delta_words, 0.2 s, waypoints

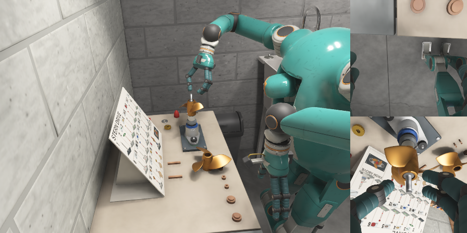R 62 429 1024, -32 87 -37, 77 1 -64, 35, tips 0 -27 145, 12 25 146, -12 25 147. L 231 546 547, 0 100 0, -5 0 100, 126, tips 0 75 145, 12 -74 147, -12 -74 147. Base. Camera 1453, -3 47 88, 100 5 0

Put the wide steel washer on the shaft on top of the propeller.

R right 4 up 11 away 3 tipaway 0 open 1t500500500i500501500m500501500 L right 0 B500500500
